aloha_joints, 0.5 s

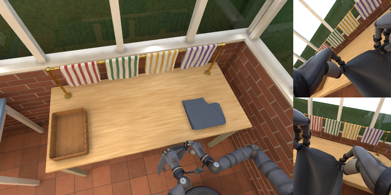R joints 58 18 -80 110 -8 -81 105, 568 63 141, 53 38 -76, 85 -23 47, 0, tips 15 37 125, 22 51 126, 9 53 128, -13 47 122, -28 49 109. L joints 68 59 -76 126 14 -66 68, 576 199 182, 50 5 -86, -86 16 -49, 0, tips 15 -38 124, 21 -50 125, 9 -53 127, -13 -47 122, -28 -49 109. Torso joints 660. Base. Camera 454 446 1273, 44 -24 -87, -43 -90 3
[1.180, 1.024, -1.329, 2.206, 0.251, -1.148, 1.195, 0.00, 0.015, -0.038, 0.124, 0.021, -0.050, 0.125, 0.009, -0.053, 0.127, -0.013, -0.047, 0.122, -0.028, -0.049, 0.109, 1.005, 0.311, -1.392, 1.920, -0.147, -1.406, 1.827, 0.00, 0.015, 0.037, 0.125, 0.022, 0.051, 0.126, 0.009, 0.053, 0.128, -0.013, 0.047, 0.122, -0.028, 0.049, 0.109, 0.660, 0.000, 0.000, 0.000]

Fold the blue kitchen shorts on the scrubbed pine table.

[1.181, 1.025, -1.329, 2.207, 0.252, -1.149, 1.195, 0.00, 0.020, -0.071, 0.106, 0.019, -0.028, 0.114, 0.005, -0.039, 0.120, -0.013, -0.047, 0.122, -0.028, -0.049, 0.109, 1.005, 0.312, -1.392, 1.922, -0.147, -1.406, 1.826, 0.00, 0.020, 0.074, 0.106, 0.018, 0.027, 0.114, 0.005, 0.039, 0.120, -0.013, 0.048, 0.122, -0.028, 0.050, 0.109, 0.660, 0.000, 0.000, 0.000]
